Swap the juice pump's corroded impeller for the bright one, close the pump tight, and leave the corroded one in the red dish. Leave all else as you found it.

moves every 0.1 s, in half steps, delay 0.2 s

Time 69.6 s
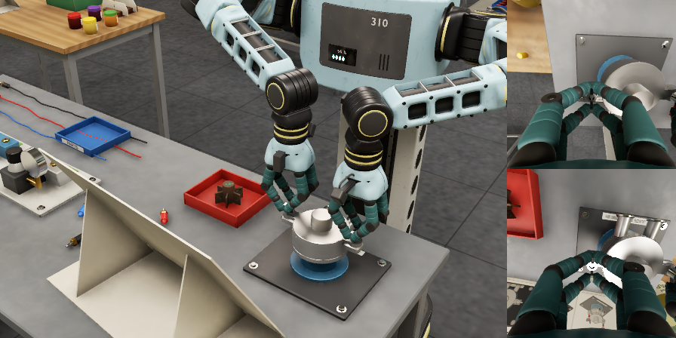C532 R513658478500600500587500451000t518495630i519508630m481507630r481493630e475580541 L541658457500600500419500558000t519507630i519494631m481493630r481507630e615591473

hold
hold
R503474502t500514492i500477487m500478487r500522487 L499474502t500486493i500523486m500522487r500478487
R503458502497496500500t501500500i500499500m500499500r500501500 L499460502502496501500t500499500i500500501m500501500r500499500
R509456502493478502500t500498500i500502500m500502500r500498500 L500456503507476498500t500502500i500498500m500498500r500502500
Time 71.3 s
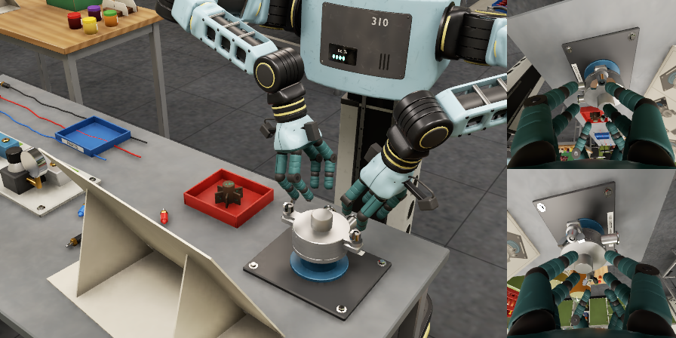C532 R523651478531591473565500576036t519474631i519526631m481526631r481474631e459587552 L545651460469591527433499425036t518526631i519474631m481474631r481526631e633593476

R460512487 L460512490
R444504501 L445504507
R444502525e469498539 L446500532
R464500555 L470498560
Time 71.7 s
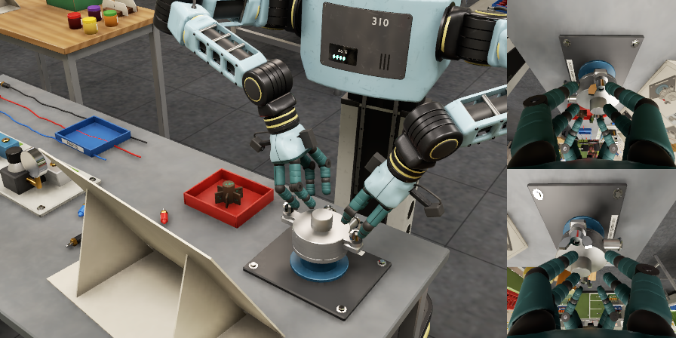C532 R521654477535590475559500581036t519474631i519526631m481526631r481474631e458590552 L543654459465590526440500420036t518526631i519474631m481474631r481526631e632594475

R493498570 L499498572
R528498563 L535498561
R555498543 L560498537t500498500e556496519
R567500507 L567500500
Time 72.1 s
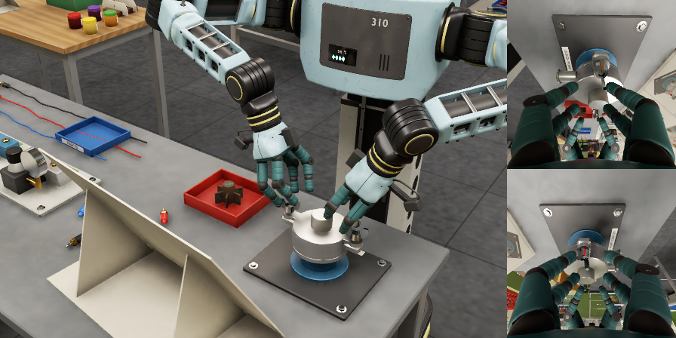C532 R515655484535590474559500581038t518472631i519526631m481526631r481474631e452588560 L537655467465590526441500420038t518528631i519474631m481474631r481526631e631593475

R563500475t500503500 L559500467
R539500447 L533502442t501497500
R509500434t500502500 L502502434t501498500
R471500441498500499500 L466502445
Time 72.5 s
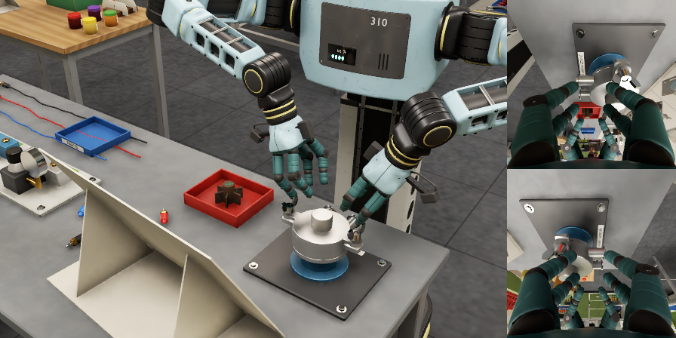C532 R523655486535590474559500580037t519473631i519526631m481526631r481474631e455587556 L546654469464590525440499420036t518526631i519474631m481474631r481526631e638593478

R444500461 L439500468
R431500499t500497500 L431500506t500503501
R436502532t500496500 L439498539t500504501
R462500559t500496500 L468498563t500505501
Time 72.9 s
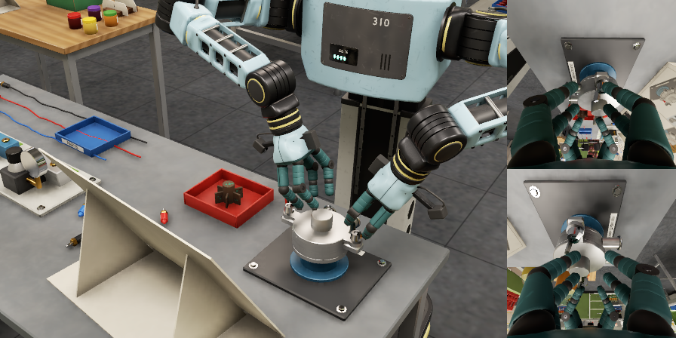C532 R522655476535590475559500581032t519478631i519526631m481526631r481474631e458590551 L544655459465590527440500420032t519522631i519474631m481474631r481526631e632594475

R494500572t500497500 L501496573
R531498563 L536498559t500502500
R558498543t500501500 L561498535t499499500
R568498506e529486464 L568500498
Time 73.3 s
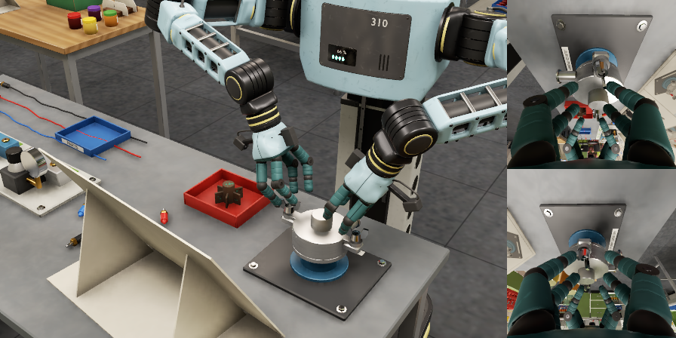C532 R514655482536590474559500581038t519472631i519526631m481526631r481474631e452590559 L537655466465590526440500420038t519528632i519474631m481474631r481526631e629593475

R563500472t500504500 L559500467t499496499
R538500446 L533502442t500495499
R507500433t499503500 L500502433
R470500443 L465502444t501499500e443496480
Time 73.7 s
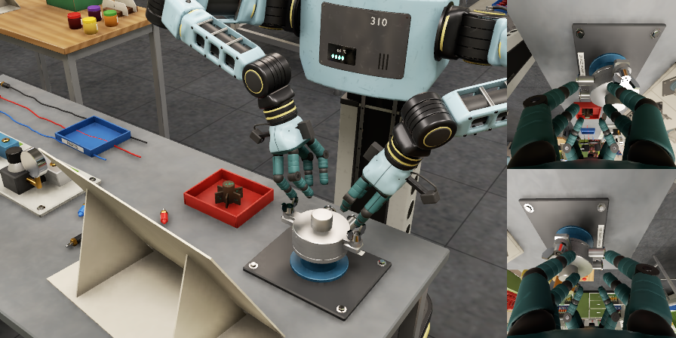C532 R523655486535590474559500580038t519472631i519526631m481526631r481474631e455588556 L546655469464590526440499420038t518528632i519474631m481474631r481526631e638594477

R443500463 L438502469t501501500
R432502502 L432500507t501503500
R436502532t500496501 L440498540
R463500560t501496501 L470498565t500505501
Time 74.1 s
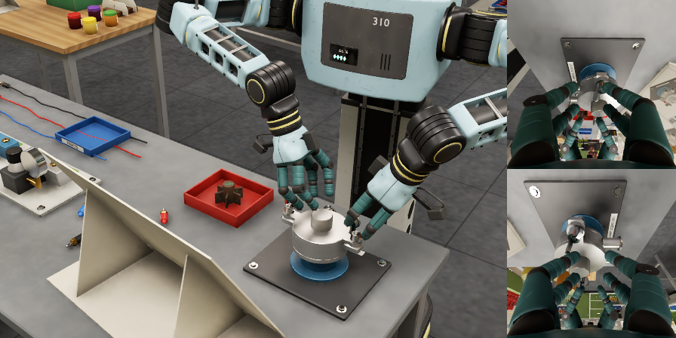C532 R522655476535590475559500581033t518477631i519526631m481526631r481474631e458590552 L544655459465590527440500420032t519522630i519474631m481474631r481526631e632594475

R495498571 L502496571
R531498563 L537498557
R556498542 L559498534t499499500
R568500506e530486463 L567500497
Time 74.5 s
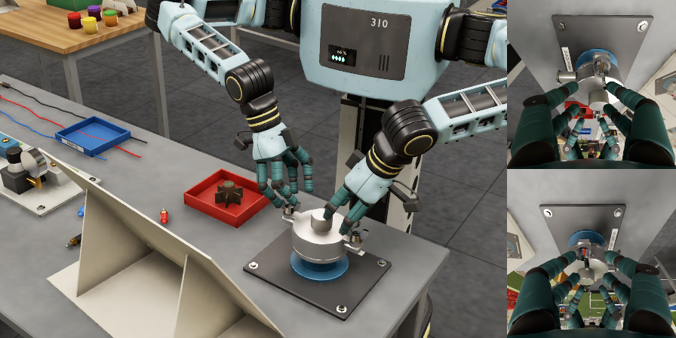C532 R515655482536590474559500581038t518472632i519526631m481526631r481474631e452590559 L537655466465590526440500420038t519528631i519474631m481474631r481526631e629593475

R563500472t500503499 L559500467t499496499
R538500446t500504499 L533502442
R507500433 L500502433t501497500
R468502442t500501500 L463502445
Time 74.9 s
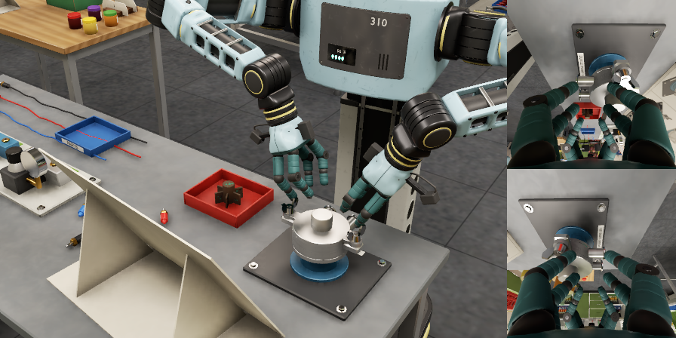C532 R524655485535590474559500581037t519473631i519526631m481526631r481474631e457588554 L547655467464590526440499420036t518526631i519474631m481474631r481526631e638594478

R442502464t500499500 L437500471
R432502502t500497501 L431500509t500503501
R437500535t500496501 L440498540t500504501e462486491
R463500560t500496501 L471498563t500504501
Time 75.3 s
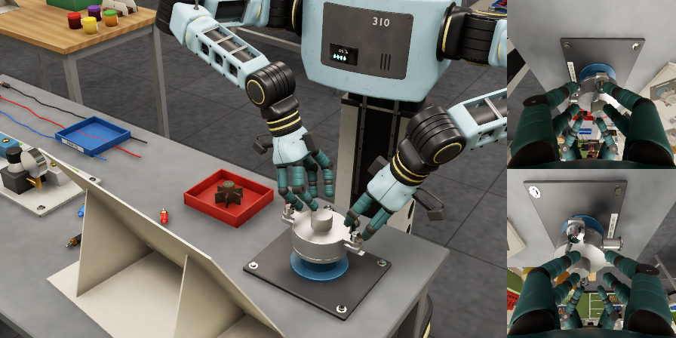C532 R521655476535590475559500581032t519478630i519526631m481526631r481474631e457591553 L542656459465590527440500420032t519522631i519474631m481474631r481526631e629594475

R495498571t500497500 L502498571t500503500
R532498561 L537498557
R554496538 L558496533
R548482513t500503499 L548482509
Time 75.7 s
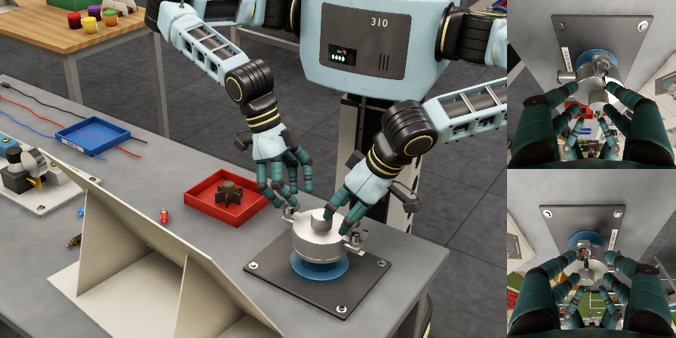C532 R515656484535590473559500581039t519471632i519526631m481526631r481474631e452590560 L537656467465590526440500420039t519529632i519474631m481474631r481526631e631592475

R528468493503496500500t499504499 L527468490501496498500t500496499
R505468486504476505500t499505499 L506468482496472492500
R493478482507452510500t499504500 L495480479492440484500t500497500
R486492482507420520500t500501500 L491492478490404473500t500499500
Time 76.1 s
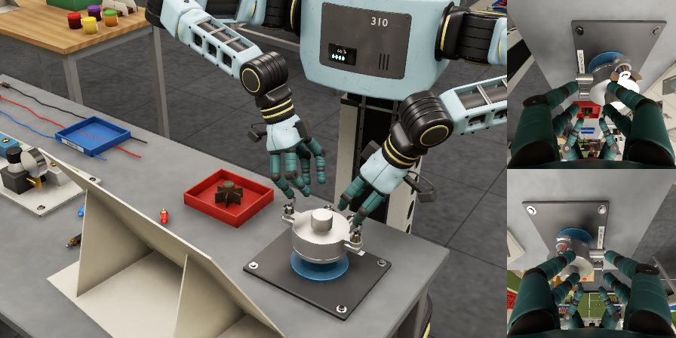C532 R521653486535590474559500581037t519473631i519526631m481526631r481474631e454588558 L544653469464590525441500419037t519527631i519474631m481474631r481526631e636591477

R482498481507396528500 L488496476492376464500e452444497
R482498481503378532500 L487498470498360459500e425436494
R482500481499372534500 L487498468504354458500e403440493
R482500481494370535500 L486498465510354460500e395454494
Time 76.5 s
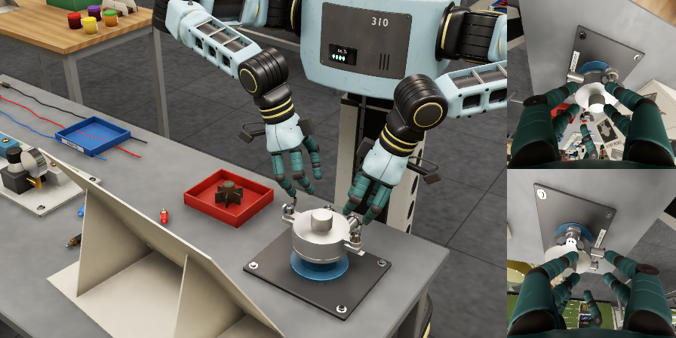C532 R519651484533594490526501596035t518475631i519526631m481526631r481474631e458590552 L543651465469595507480501402036t519526631i519474631m481474631r481526631e634587477

R483500482488372533500 L487498468516362465500
R482500484482376531500 L491502476515392474500
R484500485480386527500 L494504485512430484500
R487502490483414520500 L496504495506464492500
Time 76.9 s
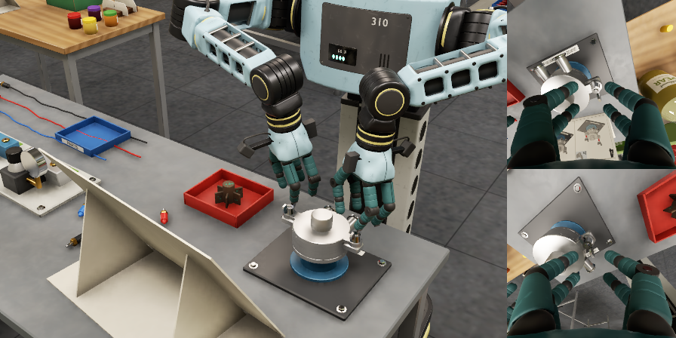C532 R516652480513599507448501585036t518474631i519526631m481526631r481474631e470590542 L541652458495600497565501424036t519526631i519474631m481474631r481526631e616578476

R492502497489446512500
R496502499
L500498503
R499500502
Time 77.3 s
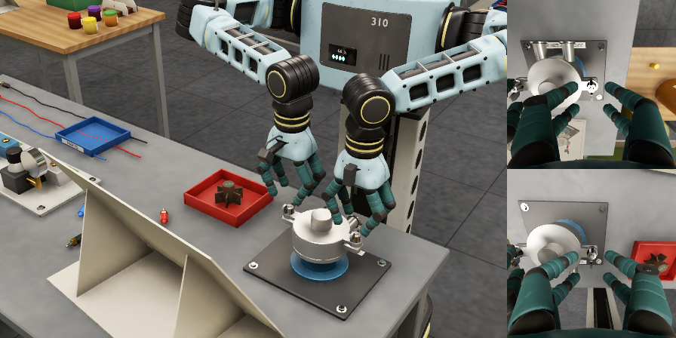C532 R513652478501600502416499555036t518474631i519526631m481526631r481474631e471589541 L541652457500600500580500440036t519526631i519474631m481474631r481526631e612578476

hold
hold
R500504503497510500500t500504500i500495500m500495500r500505500 L500504503500498500500t500495500i500505500m500504500r500496500
R500510503496518499500 L500512503500496500500
R500522503497520500500i500495500m500495500r500505500 L500524503i500505500m500504500r500496500
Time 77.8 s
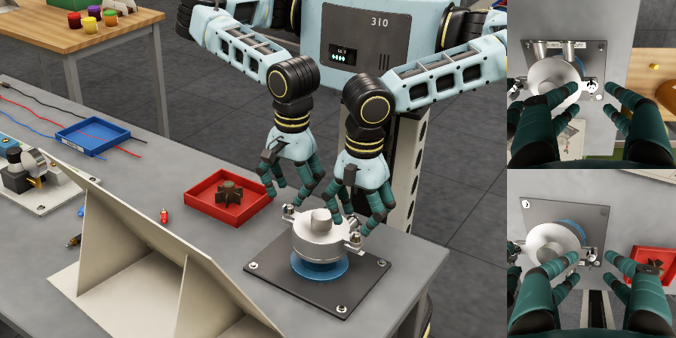C532 R513652478500600501414499552035t518474631i519526631m481526631r481474631e470589541 L541652457500600500580500440035t519526631i519474631m481474631r481526631e613578476

R500530503498518499500t500504500i500495500m500495500r500505500 L500530503500496500500t500496500i500505500m500504500r500496500
R500530503t500504500i500495500m500495500r500505500e502508497 L500530503t500496500i500505500m500504500r500496500
R500526503t500504500i500495500m500495500r500505500 L500526503t500496500i500505500m500504500r500496500
R500516503500504500500t500504500i500495500m500495500r500505500 L500514503497502500500t500496500i500505500m500504500r500496500
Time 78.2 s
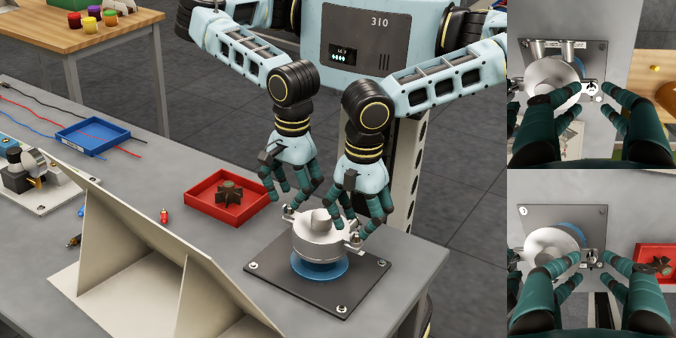C532 R513655478500600500419500559026t518479631i519521631m481520631r481480631e470590541 L541655457500600500582500442025t519520631i519479631m481478631r481522631e612579476

R500508503500506500500t500504500i500495500m500495500r500505500 L500506503499504502500t500496500i500505500m500504500r500496500
R500502503500508500500t500504500i500495500m500495500r500505500 L500500503500506500500t500496500i500505500m500504500r500496500
R500500503500508500500t500504500i500495500m500495500r500505500 L500500503500508500500t500496500i500505500m500504500r500496500
R500498503500506500500t500504500i500495500m500495500r500505500 L500500503500508500500t500496500i500505500m500504500r500496500
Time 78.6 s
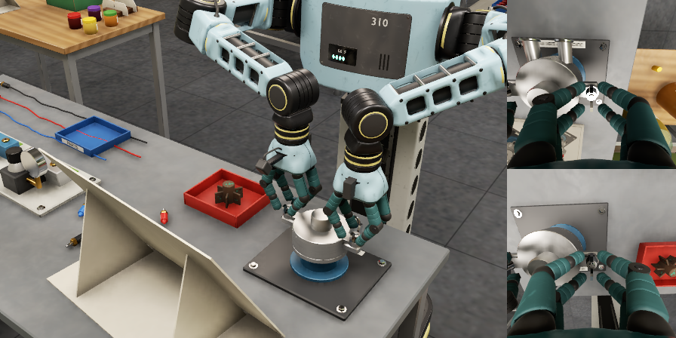C532 R513659478500600500422500562015t518484631i519515631m481515631r481485631e470591541 L541659457500600500581500442014t519515631i519485631m481483631r481517631e612580475

R500498503500506500500t500504500i500495500m500495500r500505500 L500500503500508500500t500496500i500505500m500504500r500496500
R500498503500508500500t500504500i500495500m500495500r500505500 L500498503500508500500t500496500i500505500m500504500r500499500
R500498503500508500500t500504501i500495500m500500499r500505500 Lt500496500i500500499m500504500r500502500
R500500503500508500500t500502501i500498500m500501500r500500499 L500498503500506500500t500496500i500500499m500504500
